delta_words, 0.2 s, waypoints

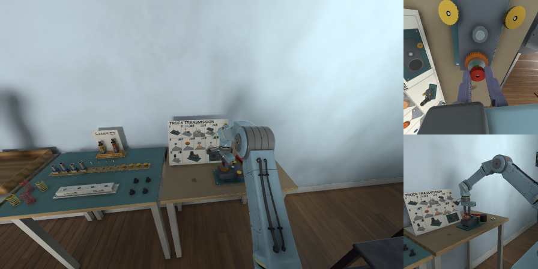R 130 576 661, 0 100 0, 38 0 -92, 23. Camera 1488, 0 51 86, 100 0 0

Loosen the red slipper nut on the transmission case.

R left 5 near 3 ccw 29 close 23
